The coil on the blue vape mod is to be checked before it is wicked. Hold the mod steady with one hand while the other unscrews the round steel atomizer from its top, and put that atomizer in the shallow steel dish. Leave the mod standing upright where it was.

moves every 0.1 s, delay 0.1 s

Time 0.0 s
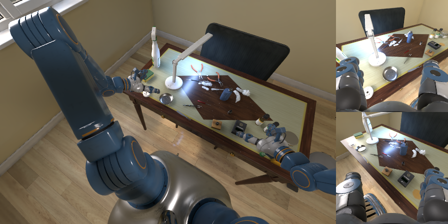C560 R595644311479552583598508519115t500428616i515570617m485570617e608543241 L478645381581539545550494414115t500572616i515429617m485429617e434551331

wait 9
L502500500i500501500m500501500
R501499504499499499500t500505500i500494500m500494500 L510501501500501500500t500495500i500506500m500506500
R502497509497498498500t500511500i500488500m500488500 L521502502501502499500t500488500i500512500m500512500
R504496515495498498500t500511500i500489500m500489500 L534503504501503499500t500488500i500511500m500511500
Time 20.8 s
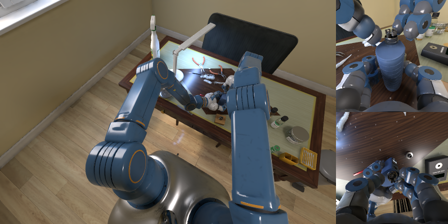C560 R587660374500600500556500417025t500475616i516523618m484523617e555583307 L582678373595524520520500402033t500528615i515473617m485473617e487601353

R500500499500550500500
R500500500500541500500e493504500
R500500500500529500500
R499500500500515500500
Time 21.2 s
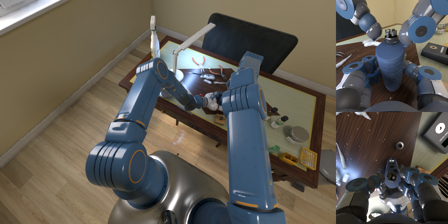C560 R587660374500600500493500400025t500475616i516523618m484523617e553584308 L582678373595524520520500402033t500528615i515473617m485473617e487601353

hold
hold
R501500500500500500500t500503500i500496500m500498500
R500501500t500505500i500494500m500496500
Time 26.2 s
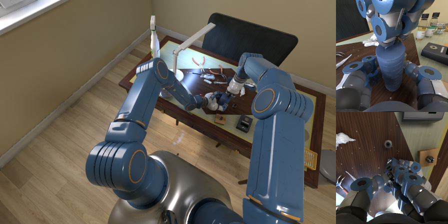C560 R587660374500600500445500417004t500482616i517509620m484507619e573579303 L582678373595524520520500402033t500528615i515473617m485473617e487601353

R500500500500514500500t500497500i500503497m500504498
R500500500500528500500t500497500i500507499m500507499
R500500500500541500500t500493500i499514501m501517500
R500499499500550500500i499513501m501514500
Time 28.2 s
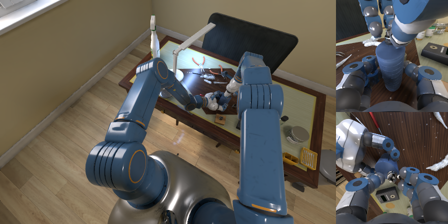C560 R587660374500600500586500551025t500475616i516523617m485523617e560580306 L582678373595524520520500402033t500528615i515473617m485473617e487601353

R499499500500555500500
R500499500500555500500
R500500499500555500500
R500500500500554500500
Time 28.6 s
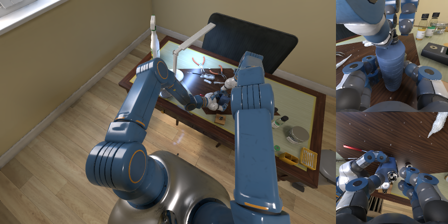C560 R587660374500600500596500471025t500475616i516523617m485523617e557581307 L582678373595524520520500402033t500528615i515473617m485473617e487601353

R500500500500554500500
R500500500500555500500
R500500500500555500500
R500500500500553500500e492506502
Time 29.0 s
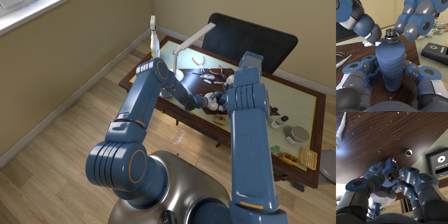C560 R587660374500600500543500410025t500475616i516523617m485523617e555582307 L582678373595524520520500402033t500528615i515473617m485473617e487601353

R500500500500543500500
R499500500500531500500
R500499499500517500500
hold
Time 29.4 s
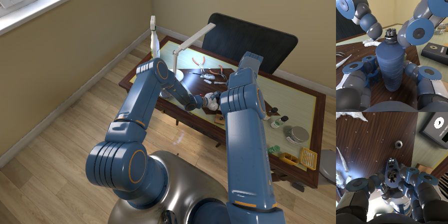C560 R587661374500600500487500401025t500475616i516523617m485523617e553584308 L582678373595524520520500402033t500528615i515473617m485473617e487601353

hold
hold
R500501500t500505500i500495500m500495500
hold
Rt500505500i500495500m500495500
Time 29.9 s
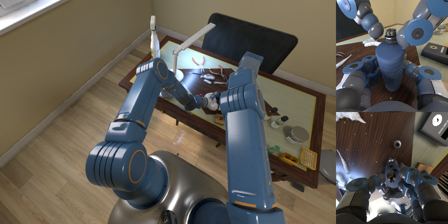C560 R587661374500600500485500401022t500477616i516521618m485522618e552584308 L582678373595524520520500402033t500528615i515473617m485473617e487601353

Rt500505500i500495500m500494500
Rt500505500i500495500m500494500
R500500500t500500499i500494500m500494500
R500500500t500499500i500493503m500493502
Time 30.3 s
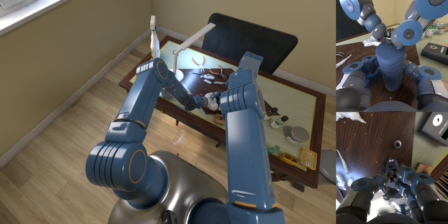C560 R587661374500600500485500401012t500482616i516516618m485516618e552584308 L582678373595524520520500402033t500528615i515473617m485473617e487601353

R500500500500498500500i500493502m500493502
R500500500500487500500i500492499m500493500
R500500500500473500500
R500500500500459500500t500503499i499496498m500498498
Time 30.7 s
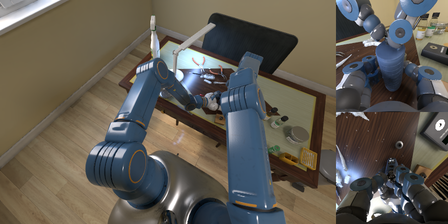C560 R587661374500600500499500400007t500481616i516511621m485510620e553584308 L582678373595524520520500402033t500528615i515473617m485473617e487601353

R500500500500449500500i499499499
R500500500500446500500i499499500m501500500
R500500500500446500500
R500499500500445500500i498497499
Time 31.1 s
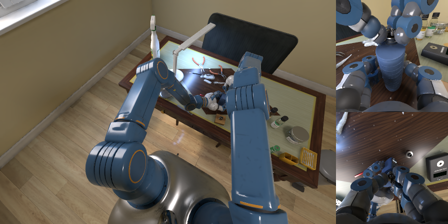C560 R587661374500600500568500426005t500482616i516511621m484509620e555583307 L582678373595524520520500402033t500528615i515473617m485473617e487601353

R500500500500445500500
R500500500500445500500m502499499
R500500500500445500500e502498498
R500500500500445500500t500502499m502499500
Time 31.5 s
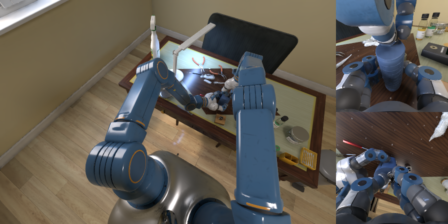C560 R587661374500600499600500500004t500482616i516510620m484509620e558582307 L582678373595524520520500402033t500528615i515473617m485473617e487601353

R499500500500445500500
R500500500500446500500
R500500500500446500500
R500500500500445501500
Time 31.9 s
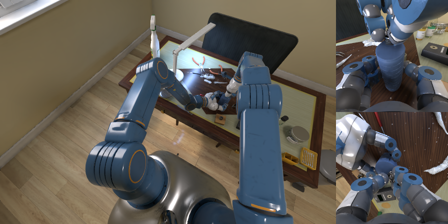C560 R587660374501600500568500574004t500483616i516510620m484509620e560580306 L582678373595524520520500402033t500528615i515473617m485473617e487601353

R500500500500445501500
R500500500500445500500
R499500500500445500500
R499500500500445500500e503499499
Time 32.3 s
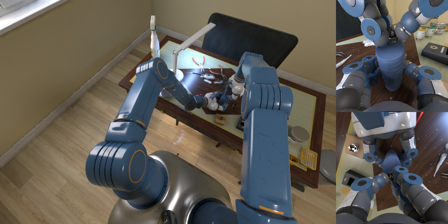C560 R587660374500600500491500600004t500483616i516510620m484508620e563579305 L582678373595524520520500402033t500528615i515473617m485473617e487601353

R500500500500446500500
R499500500500446500500
R500500499500445500500
R500500499500445500500
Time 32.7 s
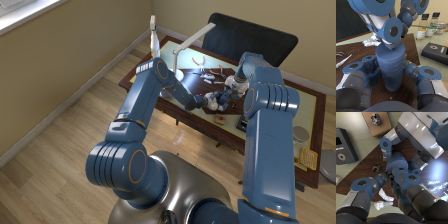C560 R587660374500600500421500561004t500482616i516510620m484508620e566578304 L582678373595524520520500402033t500528615i515473617m485473617e487601353

R500501500500445500500
R500500500500445500500
R500500500500446500500
R499501500500446500500
